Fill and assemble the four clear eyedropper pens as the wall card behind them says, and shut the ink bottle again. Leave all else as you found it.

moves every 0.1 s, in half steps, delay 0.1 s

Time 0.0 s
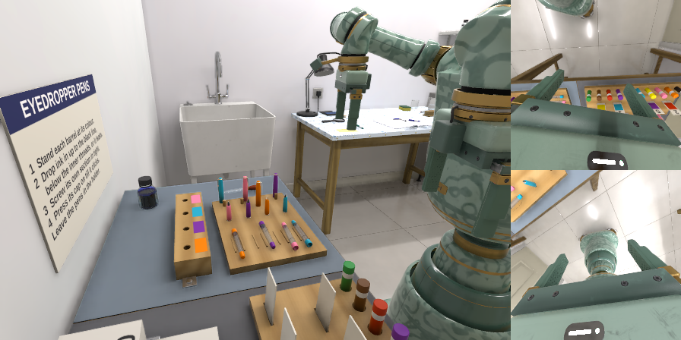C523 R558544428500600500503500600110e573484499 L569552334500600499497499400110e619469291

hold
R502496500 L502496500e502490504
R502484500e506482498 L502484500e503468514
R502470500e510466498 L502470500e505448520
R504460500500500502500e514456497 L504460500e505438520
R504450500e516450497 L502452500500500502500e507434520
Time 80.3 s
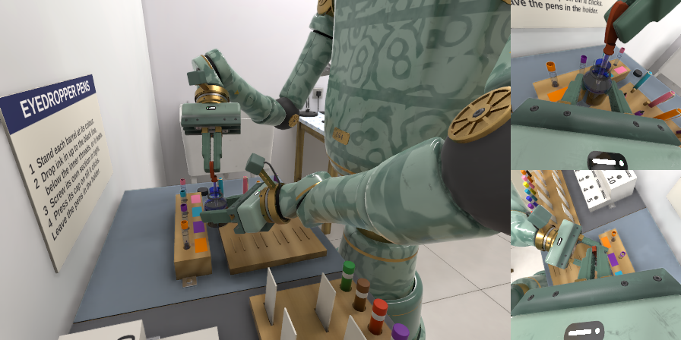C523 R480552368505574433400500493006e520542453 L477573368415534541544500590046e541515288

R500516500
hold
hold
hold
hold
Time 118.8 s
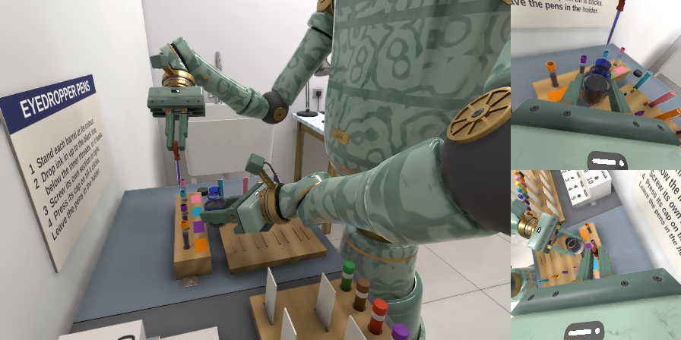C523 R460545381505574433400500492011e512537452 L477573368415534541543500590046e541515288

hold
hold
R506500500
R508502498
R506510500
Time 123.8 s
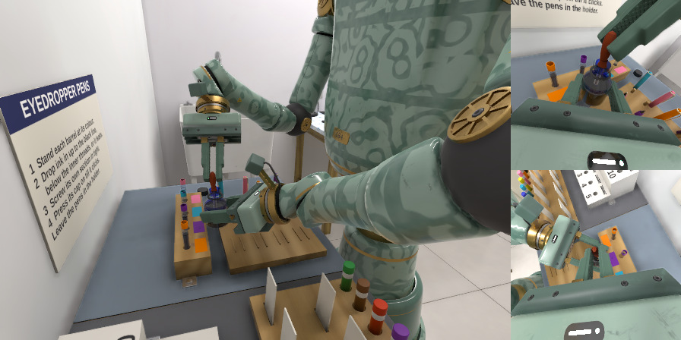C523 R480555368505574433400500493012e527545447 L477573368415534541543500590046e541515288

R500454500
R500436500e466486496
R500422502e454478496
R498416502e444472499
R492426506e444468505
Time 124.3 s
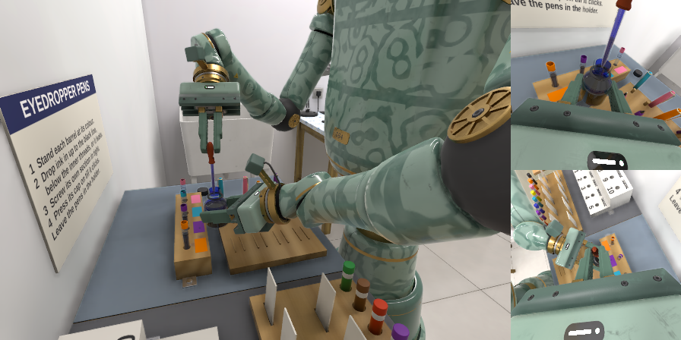C523 R479537368504574433400500493012e516540446 L477573368415534541543500590046e541515288

R469468523e463480514
R446514541e487494519
R436538549e499502520
R436542547e501500516
R450540538e504500510
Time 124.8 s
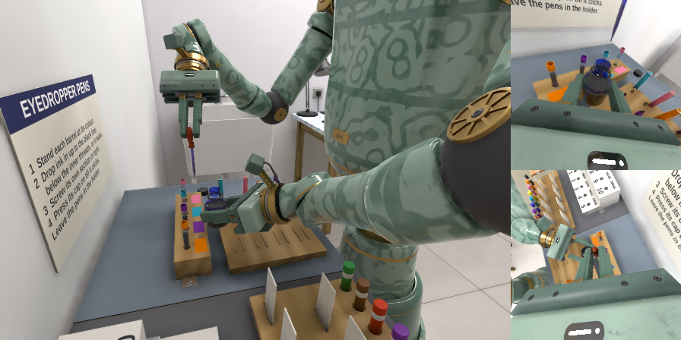C523 R466539378505574433400500493012e511537451 L477573368415534541543500590046e541515288

R469534525e504502504
R485520513
hold
hold
hold
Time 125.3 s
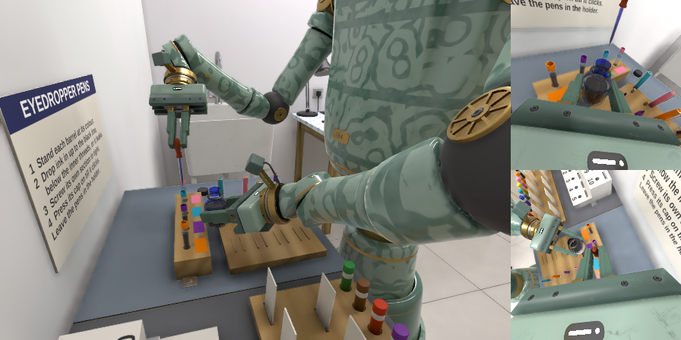C523 R461543381505574433400500493012e512538452 L477573368415534541543500590046e541515288

hold
R498508502
R494516504
R496520502
R500518500
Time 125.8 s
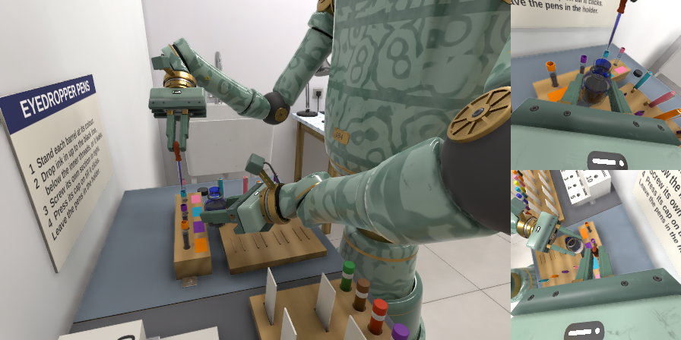C523 R460546381505574433400500493012e513538451 L477573368415534541543500590046e541515288

R502512500
hold
hold
hold
R500498500500500500497
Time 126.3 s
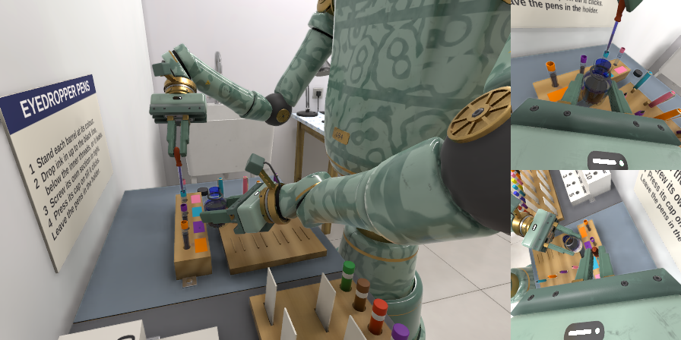C523 R460548382505574433400500493012e514539451 L477573368415534541543500590046e541515288

hold
R500498502500500500497
hold
hold
hold
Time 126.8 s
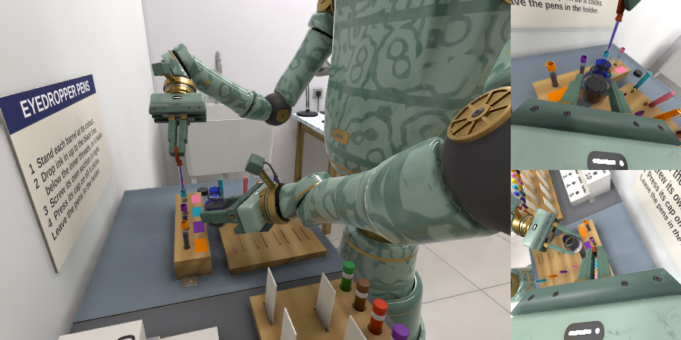C523 R460548382505574433400500493006e514539451 L477573368415534541543500590046e541515288

R502490498
R504472498
R514460491e488492497
R533458478e494496492
R550454464e496498490
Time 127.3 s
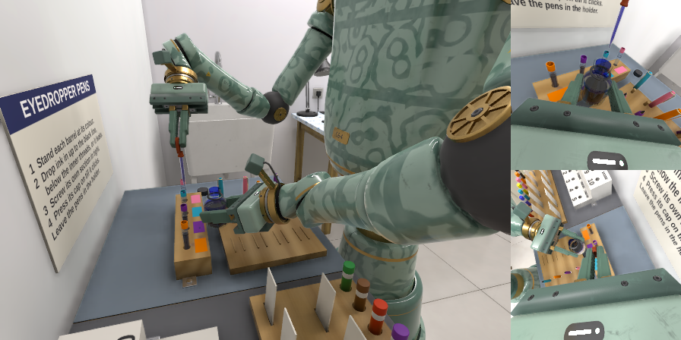C523 R464541379505574433400500493006e512537451 L477573368415534541543500590046e541515288

R560452457e495498486
R562458455e499498482
R562472455e505500478
R548504466e523512481
R523550485e545526488
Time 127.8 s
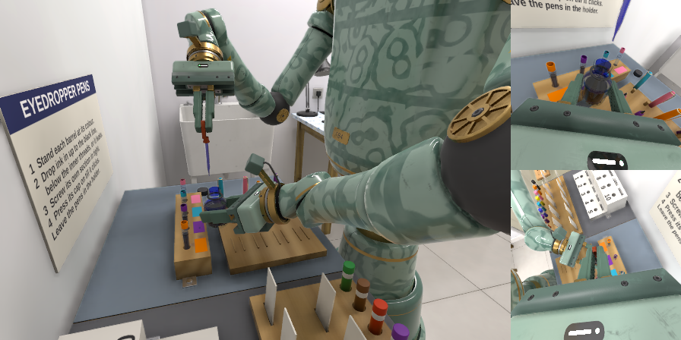C523 R479533368504574433400500493006e514538446 L477573368415534541543500590046e541515288

R506578498e556530495
R500586502e558526497
R500578502e548520498
R502562502e536514500
R500540502e522508499
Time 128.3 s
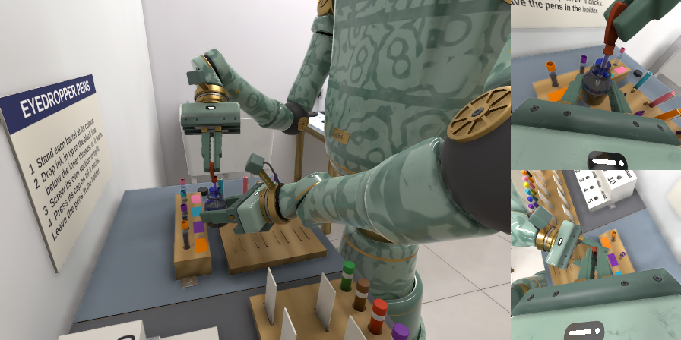C523 R480554368505574433400500493006e527545446 L477573368415534541543500590046e541515288

R500516500
hold
hold
hold
R500498502500500500505
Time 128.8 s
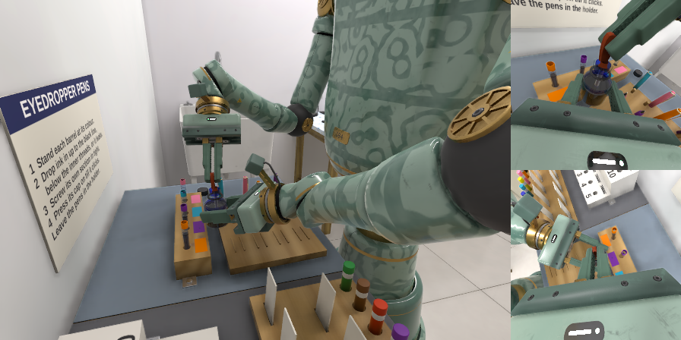C523 R480556368505574433400500493006e528545445 L477573368415534541543500590046e541515288

hold
hold
hold
hold
hold
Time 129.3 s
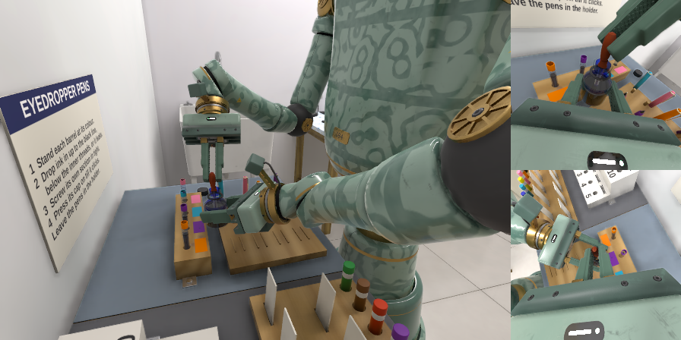C523 R480556368505574433400500493012e528545446 L477573368415534541543500590046e541515288

R502494500
R502486500
R500470500
R500452498
R500432498
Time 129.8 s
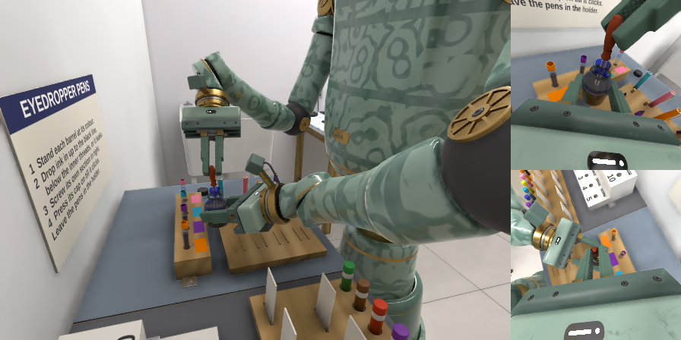C523 R480549368505574433400500493012e525544446 L477573368415534541543500590046e541515288

R502416500e448478497
R498414502e442470497
R490422508e442466503
R467470524e465480514
R444520541e491496520
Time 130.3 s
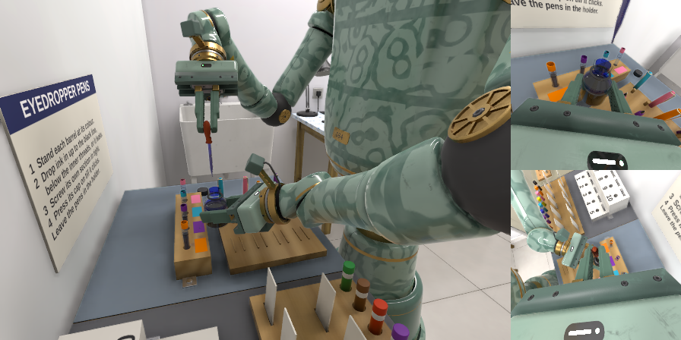C523 R476531370504574433400500493012e512537447 L477573368415534541543500590046e541515288

R434546549500498500500e503504518
R436550549e503502514
R448546540
R465536526
R483520513
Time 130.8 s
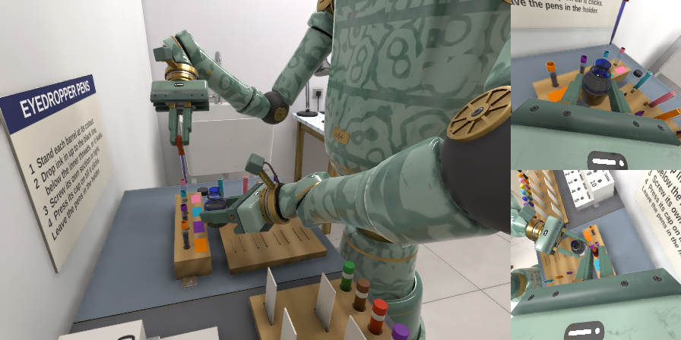C523 R461543381506574433400500492012e512537451 L477573368415534541543500590046e541515288

R496508504
hold
hold
hold
R498512500
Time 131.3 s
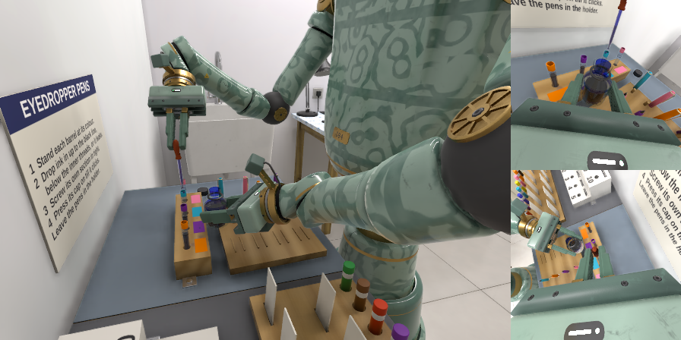C523 R460544381505574433400500492012e512538451 L477573368415534541543500590046e541515288

R498524500
R498516500
R500506500
hold
hold
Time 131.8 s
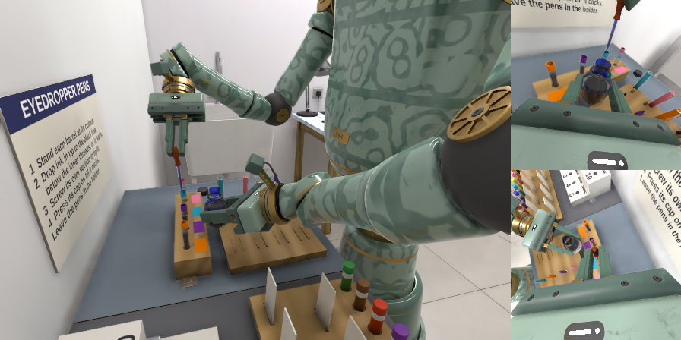C523 R460548381505574433400500492012e514538450 L477573368415534541544500590046e541515288

R500498500500500500497
hold
R502498500500500500497
hold
hold
